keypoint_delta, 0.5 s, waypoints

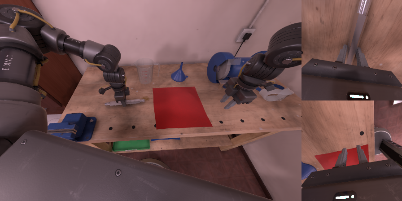R 369 404 288, 0 100 0, 5 0 -100, 30. L -161 496 364, 0 100 0, -12 0 99, 28. Base. Camera 1392, 0 80 61, 100 0 0

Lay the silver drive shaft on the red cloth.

R500500500 L500472500503500471496500527 B500500500
